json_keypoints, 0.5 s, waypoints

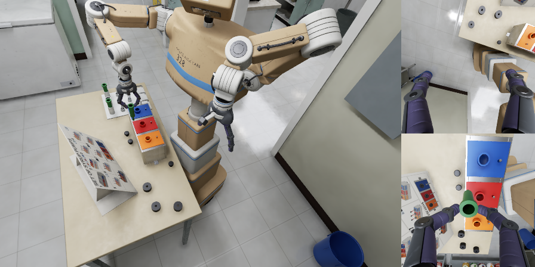R 324 -195 285, 0 0 -100, -94 35 0, 26, tips 0 -21 145, 0 22 146. L 287 332 518, 0 0 -100, 0 -100 0, 126, tips 0 75 146, 0 -74 147. Base. Camera 688 586 1093, -49 -39 -78, -71 70 10
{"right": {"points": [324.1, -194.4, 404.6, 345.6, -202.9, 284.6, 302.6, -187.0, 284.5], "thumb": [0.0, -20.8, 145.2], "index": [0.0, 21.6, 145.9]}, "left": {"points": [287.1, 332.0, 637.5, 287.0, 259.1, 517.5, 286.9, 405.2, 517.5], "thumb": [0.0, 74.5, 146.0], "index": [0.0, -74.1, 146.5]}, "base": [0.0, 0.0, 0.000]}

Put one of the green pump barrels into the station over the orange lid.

{"right": {"points": [332.2, -48.1, 403.6, 346.8, -53.3, 283.6, 317.7, -42.5, 283.7], "thumb": [0.0, 3.1, 134.7], "index": [0.0, -14.1, 128.0]}, "left": {"points": [287.0, 333.5, 636.7, 286.9, 260.2, 516.9, 286.7, 406.3, 516.6]}, "base": [0.0, -0.2, 0.000]}
